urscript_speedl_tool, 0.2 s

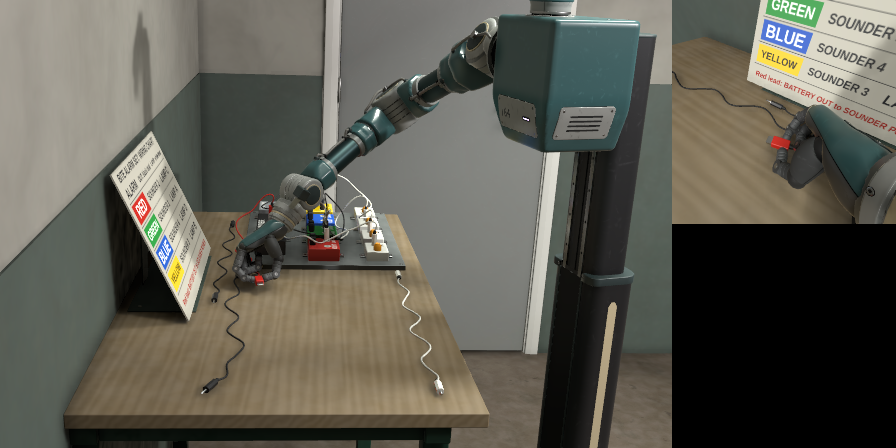R -140 591 1516, 10 88 -46, -98 0 -22, 4, tips 18 33 106, 19 60 108, 6 43 65, -9 40 58, -21 40 53. Base. Camera 591, 1 29 96, 100 -3 0

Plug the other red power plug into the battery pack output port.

speedl(in_tool([0.054, -0.005, -0.167, -0.01, -0.14, -0.01]), a=5)
rq_move(251)
set_thumb([0.000, -0.007, 0.004])
set_index([-0.002, 0.007, 0.005])
set_middle([0.000, 0.005, 0.002])
set_ring([-0.004, 0.007, -0.001])
set_little([0.000, 0.000, 0.000])
set_base([0.000, 0.000, 0.00])
